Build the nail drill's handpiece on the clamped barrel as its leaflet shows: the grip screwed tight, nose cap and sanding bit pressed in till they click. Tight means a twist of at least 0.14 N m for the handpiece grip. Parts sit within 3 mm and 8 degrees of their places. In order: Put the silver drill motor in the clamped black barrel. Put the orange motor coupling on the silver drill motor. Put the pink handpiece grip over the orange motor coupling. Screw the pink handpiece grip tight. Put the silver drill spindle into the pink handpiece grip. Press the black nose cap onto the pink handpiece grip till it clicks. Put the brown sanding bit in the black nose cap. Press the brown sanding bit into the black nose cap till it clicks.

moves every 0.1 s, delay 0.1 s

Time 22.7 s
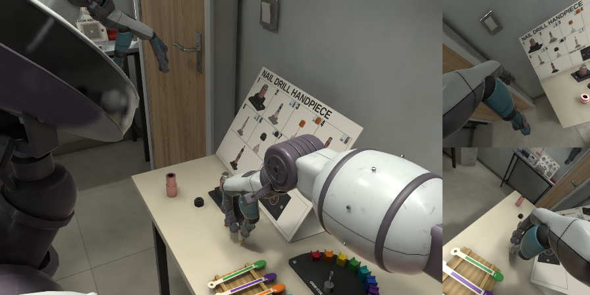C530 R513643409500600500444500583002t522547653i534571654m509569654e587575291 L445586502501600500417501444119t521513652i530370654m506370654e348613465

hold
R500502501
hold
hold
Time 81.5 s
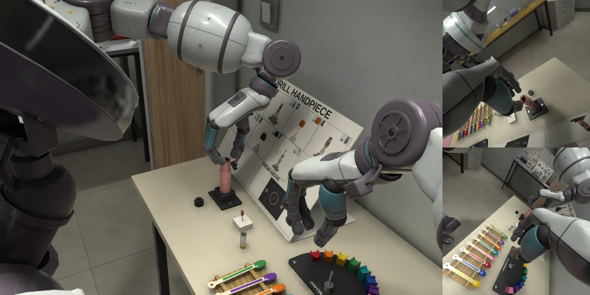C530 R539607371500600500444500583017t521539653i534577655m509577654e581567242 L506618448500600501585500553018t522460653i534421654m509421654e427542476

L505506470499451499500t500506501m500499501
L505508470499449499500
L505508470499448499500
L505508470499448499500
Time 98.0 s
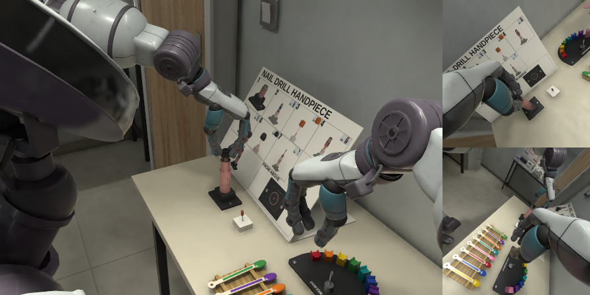C530 R539607371500600500444500583017t521539653i534577655m509577654e581567242 L505616452496600498403496476015t521461653i534427655m509423654e371537469

hold
L500500500
L500501500
L499503500
L499504500
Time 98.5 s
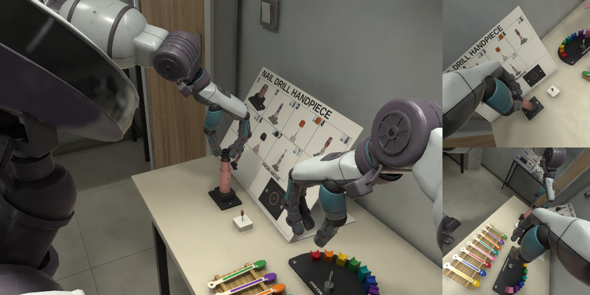C530 R539607371500600500444500583017t521539653i534577655m509577654e581567242 L505616452496600498403496476015t521461653i534427655m509423654e371537469

L500503500
hold
hold
hold
L500502500t503482495i498509497m499509497
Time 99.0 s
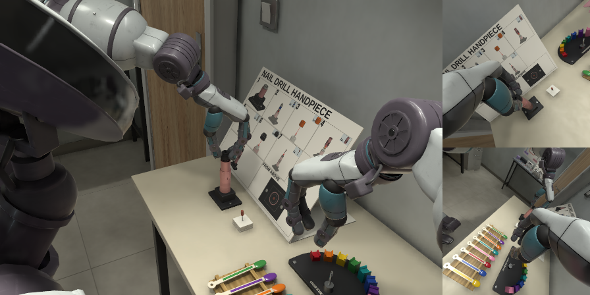C530 R539607371500600500444500583017t521539653i534577655m509577654e581567242 L505618452496600498403496476015t521461653i534427655m509423654e371538469

L500505500t505471489i497514494m499514494
Lt505467487i497517493m499516493
L500503500m499516492
L500504500499500500500m499517492
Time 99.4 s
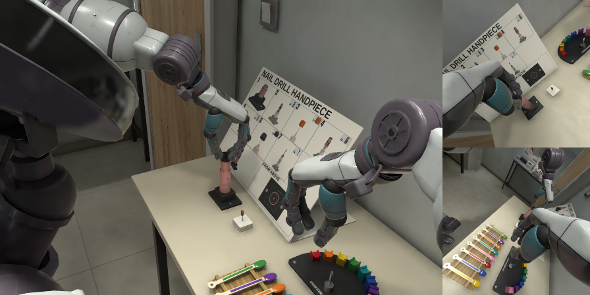C530 R539607371500600500444500583017t521539653i534577655m509577654e581567242 L505618452496600499403496476011t522458652i534429654m509424655e371538470

L500506500i496515494
L500507500
L500508500
L500509501
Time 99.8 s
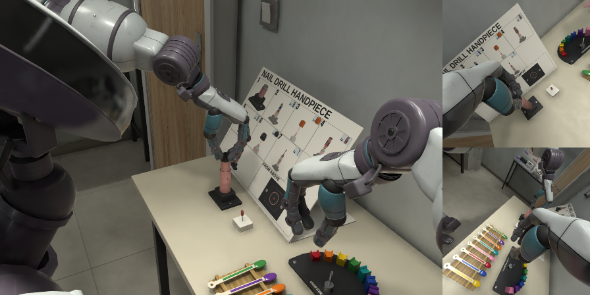C530 R539607371500600500444500583017t521539653i534577655m509577654e581567242 L505619452496600498403496476010t522457652i534429654m509424655e371538470

L500510501
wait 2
L500505501t502475491i497512495m499513494
L500500501t501480493i497510496m500511495
L500499501t501484495i498509497m500510496
L500499501t501486496i498508498m500509497
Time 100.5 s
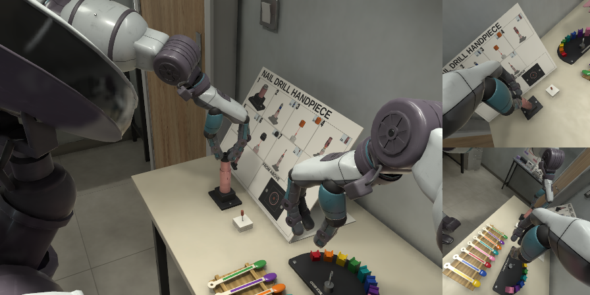C530 R539607371500600500444500583017t521539653i534577655m509577654e581567242 L505618452496600498403495476010t522457652i534429654m508424655e371538470

L500499500t501487497i499507498m500508497
L500499500t501488497m500507497
Lt501489497i499506498
Lt501490497
Lt501492498i499504499m499505498
